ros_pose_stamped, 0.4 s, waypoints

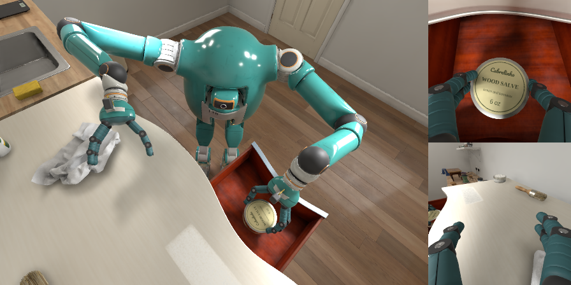R 499 -281 1201, 91 23 -35, 27 -96 6, 125, tips 0 -72 146, 12 71 147, -12 71 146. L 598 115 1045, 42 -42 -81, -76 -65 -5, 89, tips 0 56 145, 12 -46 147, -12 -55 146. Camera 754 -46 1695, -53 1 -85, -4 100 4
right_pose: {position: {x: 0.4988, y: -0.2810, z: 1.2014}, orientation: {x: -0.811, y: -0.129, z: -0.568, w: 0.054}}
right_gripper: {position: 0.1252}
right_thumb: {thumb_x: 0.0000, thumb_y: -0.0717, thumb_z: 0.1456}
right_index: {index_x: 0.0115, index_y: 0.0706, index_z: 0.1467}
right_middle: {middle_x: -0.0115, middle_y: 0.0705, middle_z: 0.1465}
left_pose: {position: {x: 0.5978, y: 0.1154, z: 1.0454}, orientation: {x: 0.859, y: -0.406, z: 0.293, w: 0.107}}
left_gripper: {position: 0.0890}
left_thumb: {thumb_x: 0.0000, thumb_y: 0.0560, thumb_z: 0.1452}
left_index: {index_x: 0.0115, index_y: -0.0456, index_z: 0.1468}
left_middle: {middle_x: -0.0115, middle_y: -0.0546, middle_z: 0.1463}

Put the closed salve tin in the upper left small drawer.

right_pose: {position: {x: 0.4985, y: -0.2812, z: 1.2014}, orientation: {x: -0.811, y: -0.129, z: -0.569, w: 0.054}}
right_gripper: {position: 0.1249}
right_thumb: {thumb_x: 0.0000, thumb_y: -0.0708, thumb_z: 0.1455}
right_index: {index_x: 0.0115, index_y: 0.0705, index_z: 0.1467}
right_middle: {middle_x: -0.0115, middle_y: 0.0703, middle_z: 0.1465}
left_pose: {position: {x: 0.5973, y: 0.1146, z: 1.0359}, orientation: {x: 0.859, y: -0.406, z: 0.292, w: 0.107}}
left_gripper: {position: 0.0742}
left_thumb: {thumb_x: 0.0000, thumb_y: 0.0271, thumb_z: 0.1433}
left_index: {index_x: 0.0115, index_y: -0.0226, index_z: 0.1437}
left_middle: {middle_x: -0.0115, middle_y: -0.0315, middle_z: 0.1462}
